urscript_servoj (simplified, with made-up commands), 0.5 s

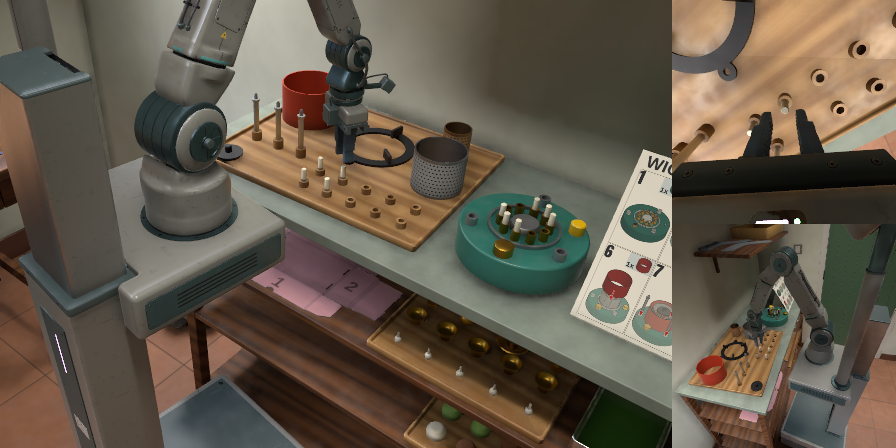R joints -6 25 -6 128 5 26 17, 449 5 86, 2 0 -100, -36 -93 0, 26. Torso joints 585. Base. Camera -450 -823 786, 59 55 -59, 71 -71 4
servoj([-0.1005, 0.4344, -0.0993, 2.2414, 0.0869, 0.4536, 0.3015])
rq_move(194)
set_torso([0.585])
set_base([0.000, 0.000, 0.0000])

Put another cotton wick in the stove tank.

servoj([-0.0813, 0.5051, -0.0827, 2.2377, 0.1023, 0.3992, 0.2841])
set_base([0.000, 0.000, -0.0001])
